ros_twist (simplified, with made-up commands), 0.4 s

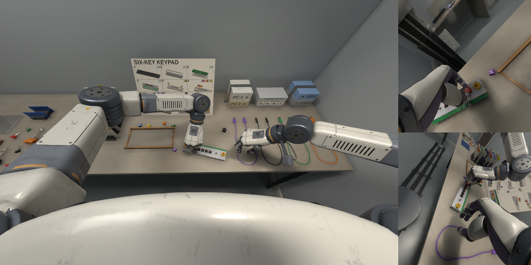R 360 -200 93, 0 0 -100, 29 96 0, 22, tips 15 29 124, 24 65 125, 6 66 125, -10 40 66, -21 39 59. L 407 38 44, 0 0 -100, 97 -23 0, 3, tips 15 -34 124, 16 -60 125, 7 -45 62, -10 -42 56, -22 -42 51. Base. Head 0 58. Camera 118 0 629, 53 0 -85, 0 -100 0

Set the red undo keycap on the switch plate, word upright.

right_twist: {linear: {x: 0.000, y: 0.000, z: 0.000}, angular: {x: 0.00, y: 0.00, z: 0.00}}
right_gripper: {position: 0.022}
right_thumb: {thumb_x: 0.000, thumb_y: 0.000, thumb_z: 0.000}
right_index: {index_x: 0.000, index_y: 0.000, index_z: 0.000}
right_middle: {middle_x: 0.000, middle_y: 0.000, middle_z: 0.000}
right_ring: {ring_x: 0.000, ring_y: 0.000, ring_z: 0.000}
right_little: {little_x: 0.000, little_y: 0.000, little_z: 0.000}
left_twist: {linear: {x: 0.000, y: 0.000, z: 0.002}, angular: {x: 0.00, y: 0.00, z: 0.00}}
left_gripper: {position: 0.003}
left_thumb: {thumb_x: -0.002, thumb_y: 0.036, thumb_z: 0.011}
left_index: {index_x: -0.004, index_y: -0.034, index_z: 0.011}
left_middle: {middle_x: 0.000, middle_y: 0.000, middle_z: 0.000}
left_ring: {ring_x: 0.001, ring_y: 0.001, ring_z: -0.002}
left_little: {little_x: 0.000, little_y: 0.000, little_z: 0.000}
cmd_vel: {linear: {x: 0.000, y: 0.000}, angular: {z: 0.000}}
head: {pan: 0.00, tilt: 0.00}
